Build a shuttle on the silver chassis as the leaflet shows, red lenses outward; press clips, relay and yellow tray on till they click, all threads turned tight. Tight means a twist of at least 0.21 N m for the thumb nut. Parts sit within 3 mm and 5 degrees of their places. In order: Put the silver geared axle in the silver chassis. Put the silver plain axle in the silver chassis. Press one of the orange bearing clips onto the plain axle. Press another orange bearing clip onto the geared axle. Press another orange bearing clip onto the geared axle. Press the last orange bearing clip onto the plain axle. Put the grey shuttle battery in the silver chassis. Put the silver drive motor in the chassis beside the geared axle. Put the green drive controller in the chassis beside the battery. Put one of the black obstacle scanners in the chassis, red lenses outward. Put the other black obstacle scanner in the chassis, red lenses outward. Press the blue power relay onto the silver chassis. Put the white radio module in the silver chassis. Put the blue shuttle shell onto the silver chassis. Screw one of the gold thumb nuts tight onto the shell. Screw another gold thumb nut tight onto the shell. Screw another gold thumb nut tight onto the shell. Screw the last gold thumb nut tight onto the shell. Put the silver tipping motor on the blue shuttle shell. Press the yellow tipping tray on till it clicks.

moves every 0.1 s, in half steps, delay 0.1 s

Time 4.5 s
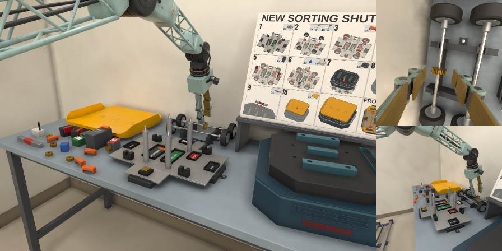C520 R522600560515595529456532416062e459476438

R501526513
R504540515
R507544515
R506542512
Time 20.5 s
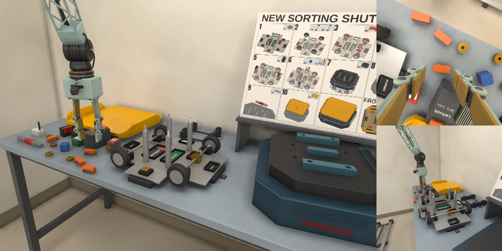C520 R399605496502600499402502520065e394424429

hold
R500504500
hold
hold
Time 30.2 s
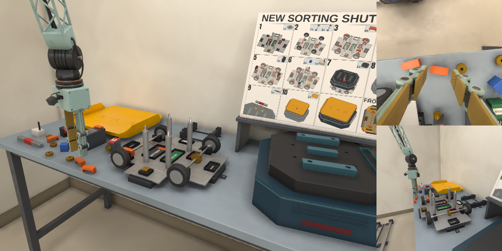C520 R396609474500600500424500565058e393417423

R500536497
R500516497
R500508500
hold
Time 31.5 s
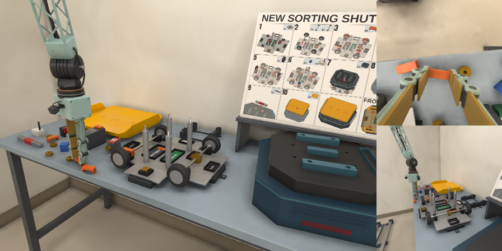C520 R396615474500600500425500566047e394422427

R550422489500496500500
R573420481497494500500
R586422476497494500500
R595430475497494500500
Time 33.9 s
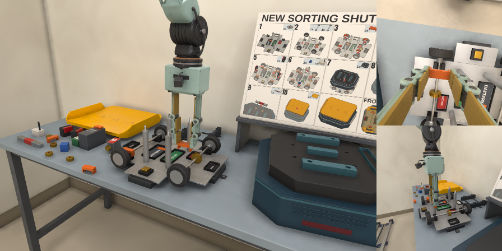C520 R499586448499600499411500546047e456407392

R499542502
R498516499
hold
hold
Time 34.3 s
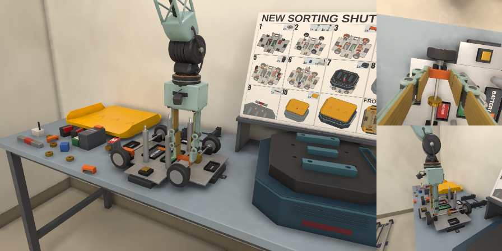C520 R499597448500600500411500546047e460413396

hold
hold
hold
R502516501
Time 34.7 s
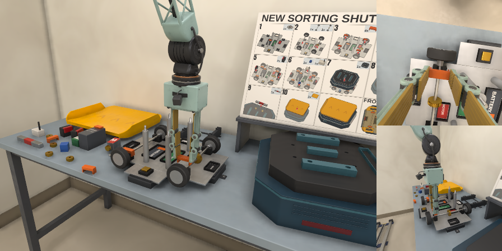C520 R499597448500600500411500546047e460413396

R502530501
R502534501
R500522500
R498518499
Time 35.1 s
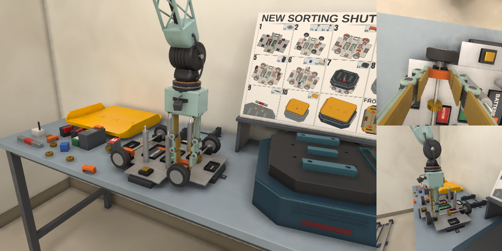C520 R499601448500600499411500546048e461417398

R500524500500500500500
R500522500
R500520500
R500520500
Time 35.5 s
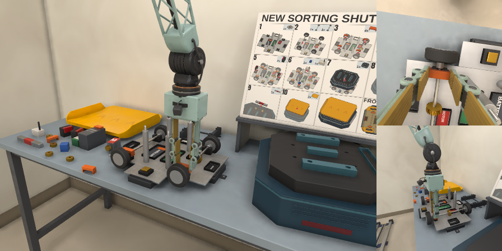C520 R499605448500600500411500546047e462419400

hold
hold
R500516500
R500510500
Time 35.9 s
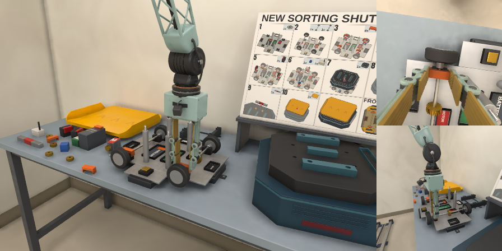C520 R499605448500600500411500546047e462419400

R500506500
R500504500
R500502500
R500500500
R500498500
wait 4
R500500500
R500502500
hold
hold
hold
R500504500500500500513
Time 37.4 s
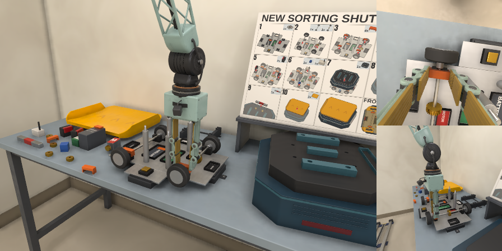C520 R499605448500600500411500546047e462419400

hold
hold
hold
R500488500
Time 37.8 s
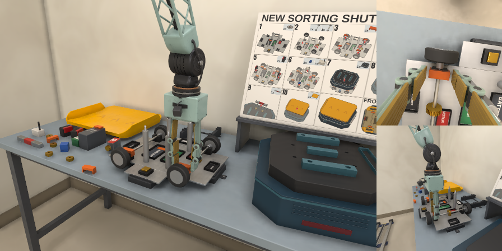C520 R499605448500600500411500546061e463419400

R500470500
R500438500
R500410500
R498390499
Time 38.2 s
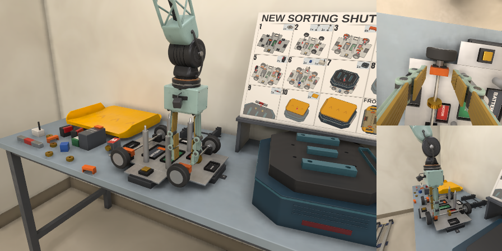C520 R499596448500600500411500546061e460415397

R496382499
R488388503499498502500
R472400505499496502500
R451422509497496500504
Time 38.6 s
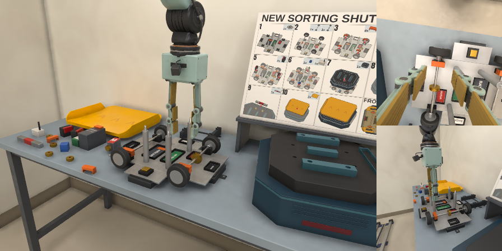C520 R497572448501600501411500545061e451400386

R432442512496496502500
R411466514498496503500
R392492516499494502500
R384514517499494502500
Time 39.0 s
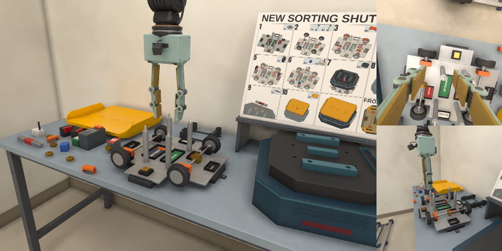C520 R481561450501600501410500543065e439392381

R383530519499494502500
R384542517499494504500
R387552517499494504500
R389558516499494504500
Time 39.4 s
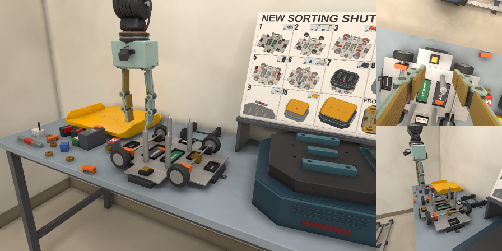C520 R457568454501600500408501539065e427390386

R392562516500494503500
R397568517502494504500
R399574516502494504500
R403578514502494504500
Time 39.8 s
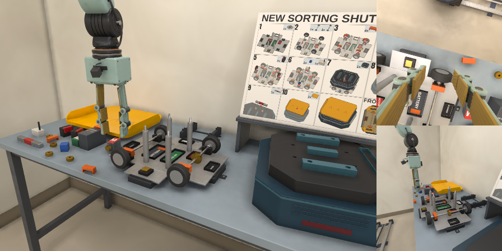C520 R435582457502600500406502535065e417395397

R405582513502494504500
R415586512502494504500
R425586512
R444574509502496504500
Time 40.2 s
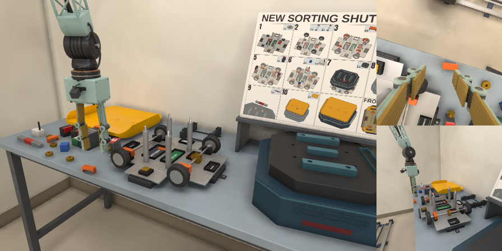C520 R416599460501600500405501531065e408405411

R469554505
R489532502
hold
R498504499
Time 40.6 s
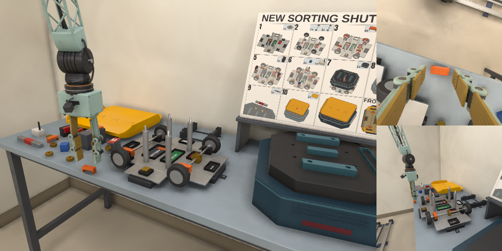C520 R410609461500600500404500530065e404413419

hold
R500500500500500500500
hold
hold
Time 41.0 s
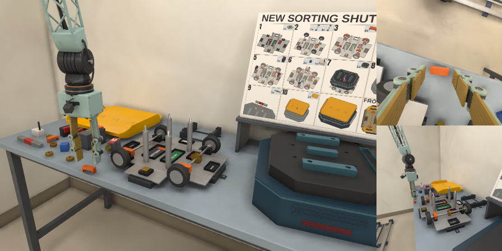C520 R410609461500600500405500530065e404414419

hold
R500524500
R500546500
R500552500
R500534500
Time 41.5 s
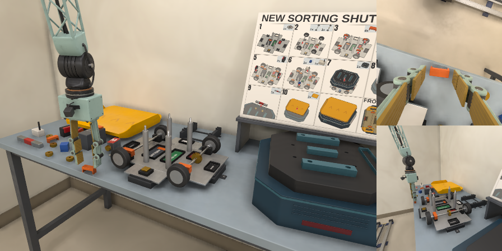C520 R410614461500600500405500530065e404417423

R500516500
hold
hold
R500500500500500500471
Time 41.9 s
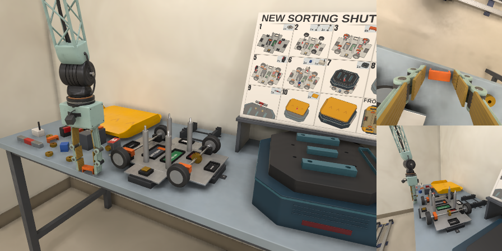C520 R410618460500600500405500530065e405421426

hold
hold
hold
hold
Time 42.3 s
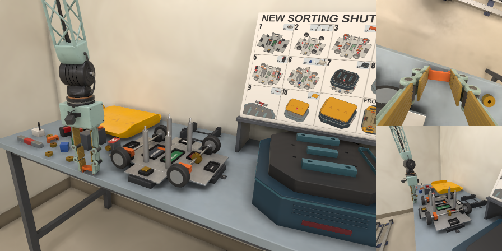C520 R410618460500600500405500530048e405421426

hold
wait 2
R500478500
R502452501
R512418504500502500500
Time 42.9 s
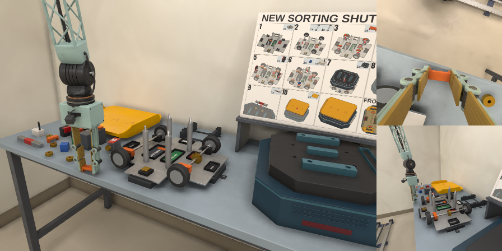C520 R410617461500600500405500530048e405420425

R527400507500504500500
R546392511497504500500
R563396518497504500500
R578406525497504500500
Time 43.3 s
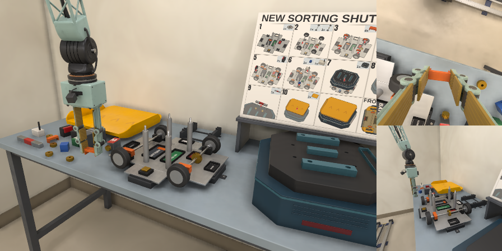C520 R415597462500600501405500531048e406406412

R588414524497506500500
R599424527
R605432529500504497500
R609442530500504497500
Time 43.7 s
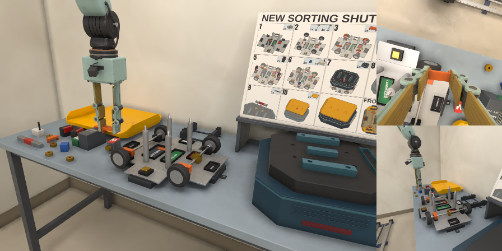C520 R433579467499600500406499535048e415398401

R613448532500506497500
R617456533500506497500
R619462534
R621470533501504496500
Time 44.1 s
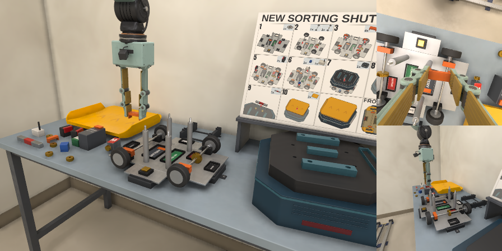C520 R456567474498600499407499538048e426398397

R621476533501506496500
R625484536502506497500
R626492534502504497500
R626502534502504497500
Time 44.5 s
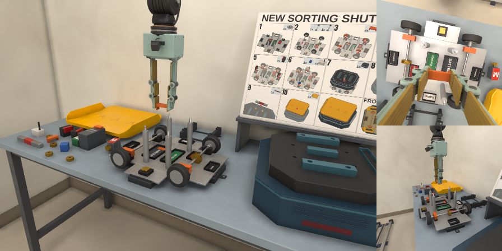C520 R481561481498600499409499541048e439404399

R624510533502504494500
R621526533502506494500
R613542532
R592560527504504495500
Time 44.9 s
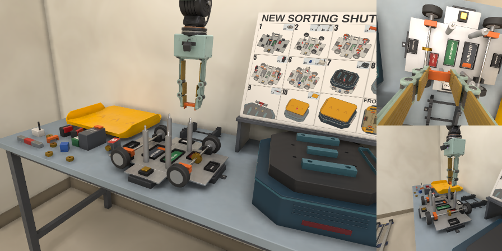C520 R506563488498600499410499544048e454417404

R568572519504504495500
R541590512
R520604507
R506608502
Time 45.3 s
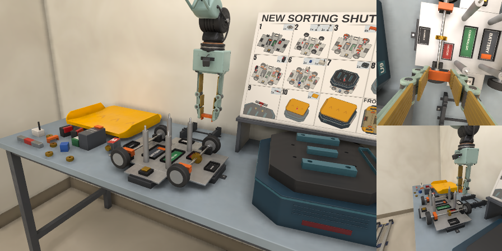C520 R521577492498600499411499546048e464431410

R503600500
R500574500
R500546500
R498518499
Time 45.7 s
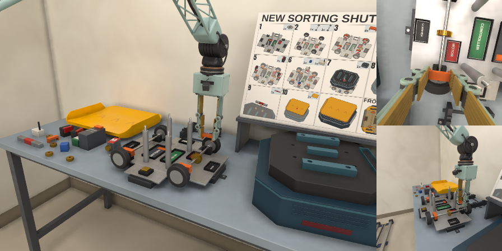C520 R522597492500600499411500546048e468442415

hold
hold
hold
R500516500
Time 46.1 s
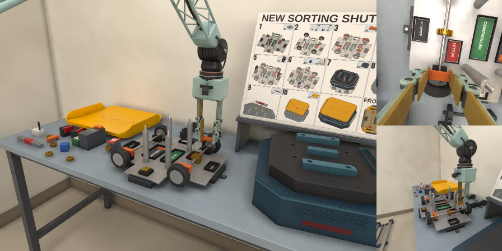C520 R522599492500600500411500546048e468442416

R502530501
R500534503
R499524502
R500518500
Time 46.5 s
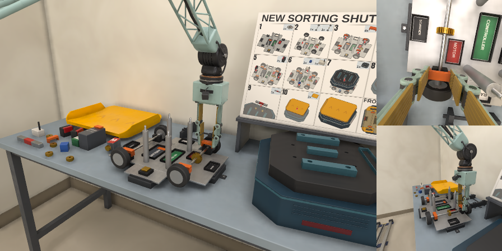C520 R522604492500600499411500546048e469446417

R500520500
R500520500
R500520500
R500520500
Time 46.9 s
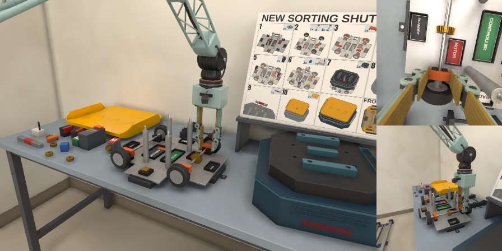C520 R522607492500600500411500546048e470447418

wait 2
R500516500
R500512500
R500508500
R500504500
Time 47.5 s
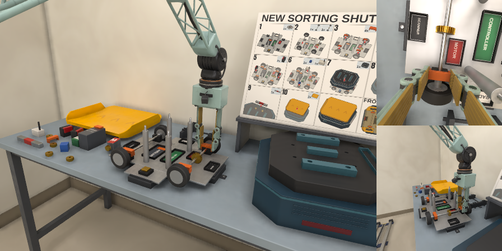C520 R522607492500600500411500546048e470447418

R500502500
R500500500
R500498500
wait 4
R500500500
R500502500
R500504500
hold
hold
R500504500500500500513
hold
hold
hold
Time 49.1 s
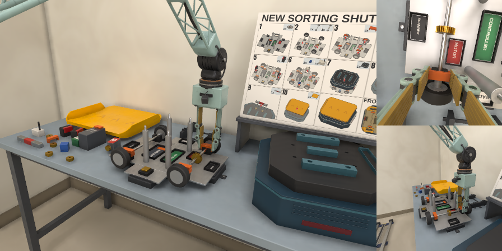C520 R522607492500600500411500546050e470447418

hold
hold
R500488500
R500468500
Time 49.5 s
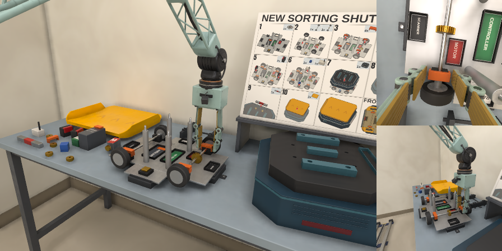C520 R522607492500600500411500546061e470447418

R500436500
R500406500
R500384500
R500378500
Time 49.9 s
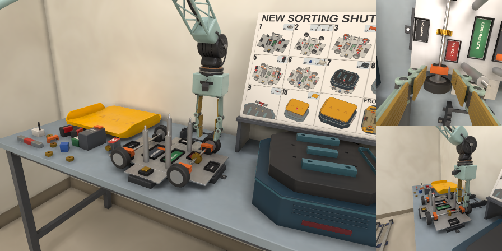C520 R522592492501600501411500546061e467440414

R496394502
R488418503
R461442509499494502496
R427458516499484502500
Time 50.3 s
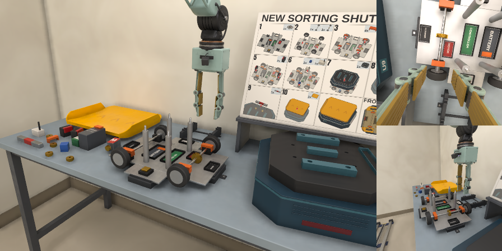C520 R520572493501600501411500546061e462428408

R398466522497476500500
R384478525497472500500
R378492525497470500500
R375498526499470502500
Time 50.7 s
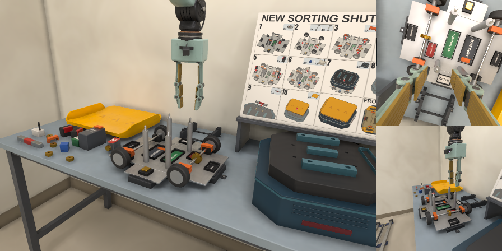C520 R498566497501600501404501529057e450419409

R372504526498470503500
R375508526498470503500
R377512527500470503500
R375512526500470503500
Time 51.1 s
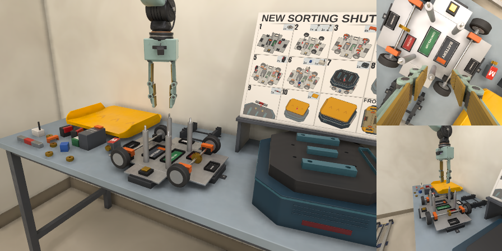C520 R472567503501600500400501507057e435415412

R375514526500470503500
R375518526499470504500
R376518524499470504500
R378520525500470503500
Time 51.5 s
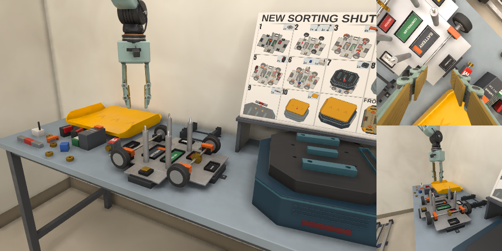C520 R445570508501600500401501485057e421414416

R377524527500470503500
R377524527500470503500
R378526525500470503500
R376526524500470503500
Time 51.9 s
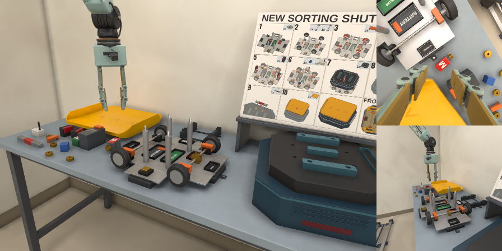C520 R419574513501600500407501463057e407416421

R378530525500470503500
R378532525500470503500
R380532527502470504500
R380534527502470504500
